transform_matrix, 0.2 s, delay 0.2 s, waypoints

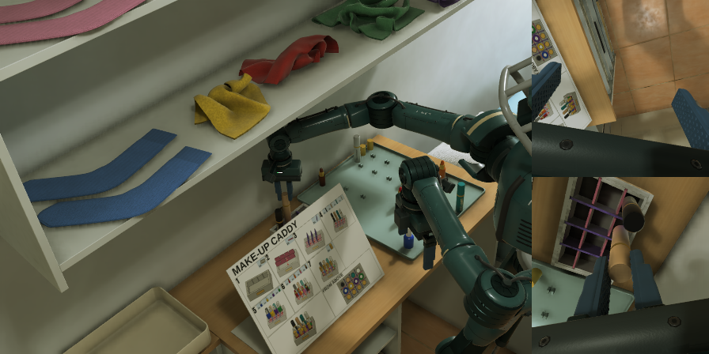R 512 -540 148, 0 0 -100, 90 -43 0, 20. L 351 -32 330, 0 0 -100, 0 100 0, 110. Base. Camera 856 904 1362, -16 -78 -61, -95 28 -12
right matrix: 0.433 0.901 -0.001 0.512 0.901 -0.433 0.001 -0.540 0.001 -0.001 -1.000 0.148; gripper: 0.020
left matrix: -1.000 0.000 0.000 0.351 0.000 1.000 0.000 -0.032 0.000 0.000 -1.000 0.330; gripper: 0.110
base: 0.000 0.000 0.000

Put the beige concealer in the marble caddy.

right matrix: 0.432 0.902 -0.001 0.512 0.902 -0.432 0.001 -0.540 0.001 -0.002 -1.000 0.139; gripper: 0.000
base: 0.000 0.000 0.001
